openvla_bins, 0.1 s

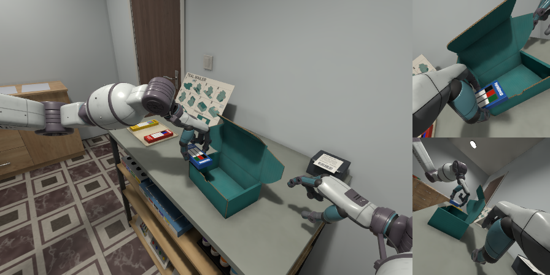R 272 178 556, -38 36 85, -34 -91 23, 45, tips 21 13 153, 21 103 155, 9 54 93. L -39 56 705, -5 87 48, -82 24 -52, 33, tips 22 -21 153, 22 -94 155, 9 -55 79. Base. Camera 509, 5 -87 -48

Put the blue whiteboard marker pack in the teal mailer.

128 128 128 128 128 128 97 128 128 128 128 128 128 128 128 128 140 134 121 128 128 128 38 128 128 128 128 128 128 128 128 128 128 128 128
